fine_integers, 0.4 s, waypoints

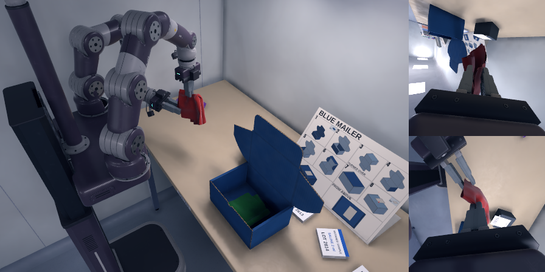R 409 37 296, 0 -1 -100, 97 26 0, 2. L 377 76 207, 54 -81 -21, 83 55 -1, 22. Base. Camera -64 -870 951, 38 65 -66, 85 -53 -3
40949,3734,29643,19081,24943,-93,192,37730,7579,20684,8624,16229,-7081,2163,0,0,0

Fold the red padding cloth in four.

40942,3741,29649,19094,24931,-82,0,37727,7579,20688,8626,16223,-7072,0,3,1,0
